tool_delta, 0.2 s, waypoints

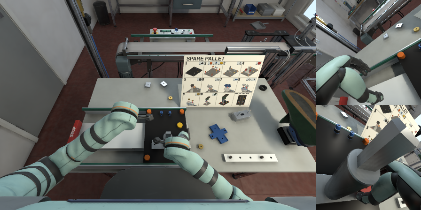R 97 629 220, -7 100 0, 61 5 79, 27, tips 12 18 104, 21 56 106, 6 58 106. L -119 528 297, 0 100 0, 34 0 -94, 52, tips 12 -7 104, 17 -72 105, 3 -72 105. Base. Head 0 54. Camera 717, 0 82 57, 100 0 0

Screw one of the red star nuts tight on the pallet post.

R500500501500500485503t500498500i500501500m500502500 L501500500500500500499t500500500i500500500m500499500 B500500500
